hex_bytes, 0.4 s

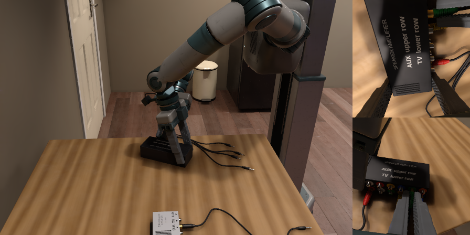R -48 589 1013, -28 65 -71, -93 1 37, 9. L 30 600 913, 28 95 -12, 38 0 93, 70. Camera 632, 0 46 89, 100 0 0

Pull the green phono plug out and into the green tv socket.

7998077748108127EFFFF8058177FC7FD81683988A
